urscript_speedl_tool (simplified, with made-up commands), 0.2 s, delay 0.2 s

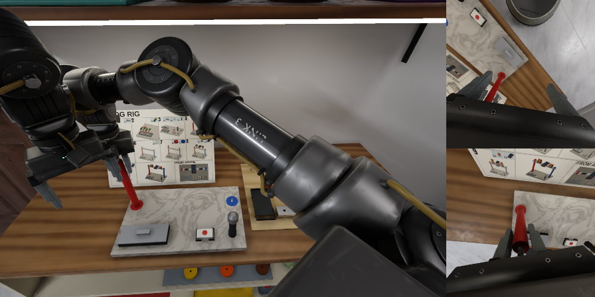R -307 432 439, 0 100 0, 92 0 38, 31. L -291 340 292, 0 100 0, -78 0 -62, 110. Base. Head -38 38. Camera 625, 0 62 78, 100 0 0

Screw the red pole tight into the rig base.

right: speedl(in_tool([-0.002, -0.003, -0.001, 0.00, 0.00, -2.07]), a=5)
right: rq_move(182)
left: speedl(in_tool([0.000, 0.000, 0.000, 0.00, 0.00, 0.00]), a=5)
left: rq_move(0)
set_base([0.000, 0.000, 0.00])
set_head([0.00, 0.00])
